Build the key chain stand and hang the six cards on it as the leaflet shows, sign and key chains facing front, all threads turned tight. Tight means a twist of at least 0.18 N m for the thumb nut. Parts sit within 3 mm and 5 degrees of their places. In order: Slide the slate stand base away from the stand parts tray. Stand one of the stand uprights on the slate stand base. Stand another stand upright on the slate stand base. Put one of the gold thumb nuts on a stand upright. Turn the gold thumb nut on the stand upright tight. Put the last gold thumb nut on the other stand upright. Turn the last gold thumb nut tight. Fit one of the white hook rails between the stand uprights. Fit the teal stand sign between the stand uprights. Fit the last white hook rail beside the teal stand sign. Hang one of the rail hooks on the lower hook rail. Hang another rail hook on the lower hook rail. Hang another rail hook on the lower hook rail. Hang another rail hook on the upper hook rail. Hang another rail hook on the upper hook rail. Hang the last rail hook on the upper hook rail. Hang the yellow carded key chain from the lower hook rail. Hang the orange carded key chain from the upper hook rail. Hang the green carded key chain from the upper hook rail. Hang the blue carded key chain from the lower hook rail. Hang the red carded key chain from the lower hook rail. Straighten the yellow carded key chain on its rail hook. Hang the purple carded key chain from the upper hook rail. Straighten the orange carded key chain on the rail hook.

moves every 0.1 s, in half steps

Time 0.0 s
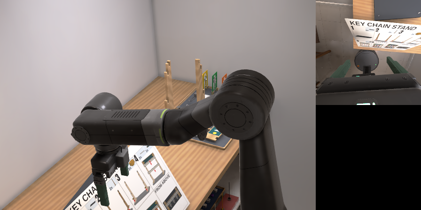C530 R461693479500600500535500594110e534606430

R501498498
B500498500
B501493499
R502500501 B502486498
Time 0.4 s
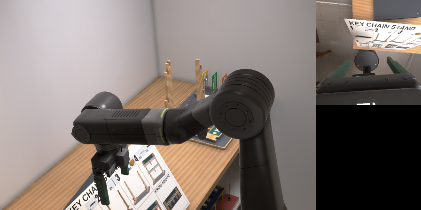C530 R461693480500600500535500594110e534606431

B502479497
B503472496
B504466495
B505460494
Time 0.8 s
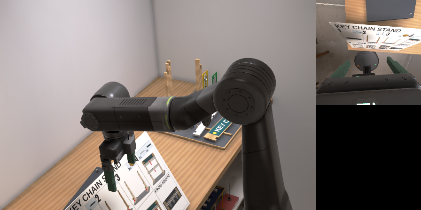C530 R465693494500600500536500593110e537606443

B505454493
B505448492
B506444491
B507440491
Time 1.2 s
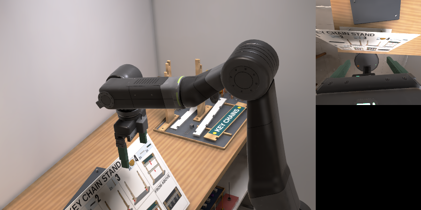C530 R473693518500600500538500592110e543606464

B507436490
B507432490
B507429489
B508428489
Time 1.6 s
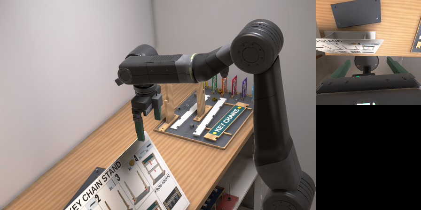C530 R483693550500600500541500591110e552606493

B508427489
B508426489
B508426489
B508426489
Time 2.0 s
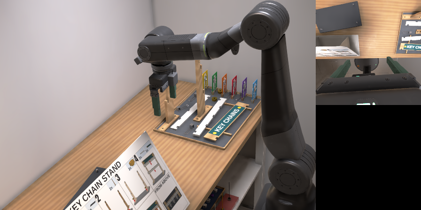C530 R495693583500600500544500590110e562606524

B508428489
B507430489
B507433490
B507437490
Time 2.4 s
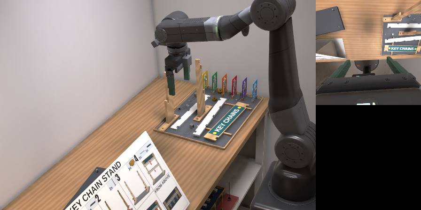C530 R507693611500600500547500589110e573606553

B507441491
B506445492
B505450493
B505455493
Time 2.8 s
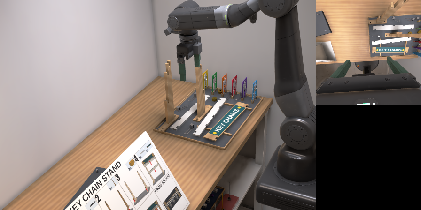C530 R518693638500600500549500587110e582606576

B504461494
B504467495
B503474496
B502481497
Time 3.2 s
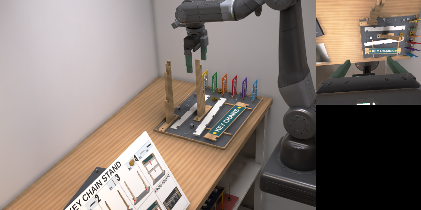C530 R524693651500600500550500587110e588606590

B501488498
hold
hold
hold
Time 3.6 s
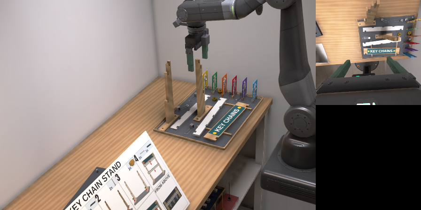C530 R526693653500600500550500586110e590606593

E507499
E529496
E562492
E594489
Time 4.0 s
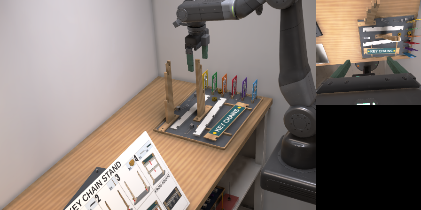C530 R526693654500600500550500586110e590606593

E613487
E612487
E591489
E556493
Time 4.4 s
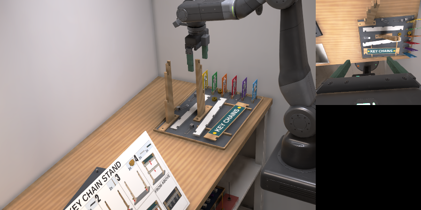C530 R526693654500600500550500586110e590606593

hold
hold
hold
hold
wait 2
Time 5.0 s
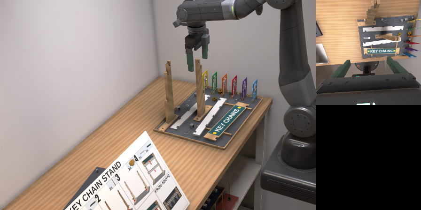C530 R526693654500600500550500586110e590606593

R488506491500498500460
R472518481500496503460
R446534464501494504460
R426546451501490504500
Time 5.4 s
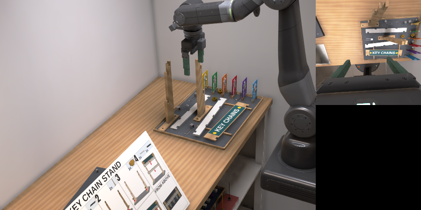C530 R520697650499600500548501588104e587606593

R411556442501488504460
R406558439501488507460
R403560439501488507466
R403560439501486507500
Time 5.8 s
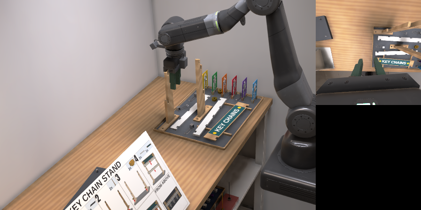C530 R500709637495600500540501592030e574610593

R403560439501486507500
R405558437501488507500
R403558439502488509500
R405558440502488509500
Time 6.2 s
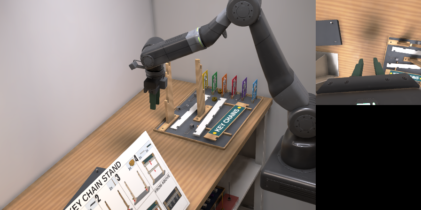C530 R479722625491600501531502595030e558617591

R405558440501488507500
R405558440502486506500
R403558439503486508500
R406558439502488509500
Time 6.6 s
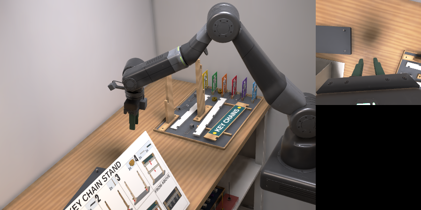C530 R458735612487599502522501598030e541628587

R405558440502488509500
R405560440503488508500
R403560439503488508500
R407558443501488507500
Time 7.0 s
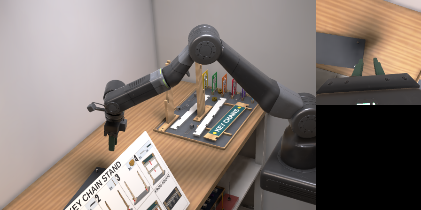C530 R441746600483599502515500599030e526643580

R425554457501490507500
R448548472501492504500
R475526487
R492508496
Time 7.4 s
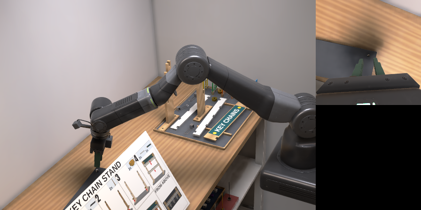C530 R426758592481598502508500600030e518655577

R500496500500500503500
hold
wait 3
R504498502
R505496503
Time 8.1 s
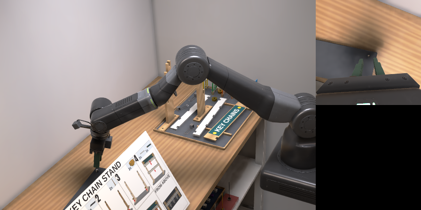C530 R425758591479598502508500600030e518655577

R505496503
hold
hold
R500508500
